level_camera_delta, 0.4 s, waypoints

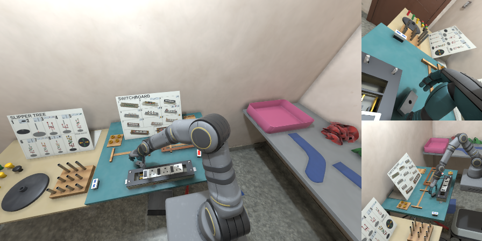R -239 639 333, 0 100 0, -95 0 30, 56, tips 13 5 104, 17 74 105, 4 74 105. Base. Head -10 44. Camera 694, 0 69 72, 100 0 0

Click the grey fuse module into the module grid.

R499521500500501500501t500500500i500499500m500500500 B500500500
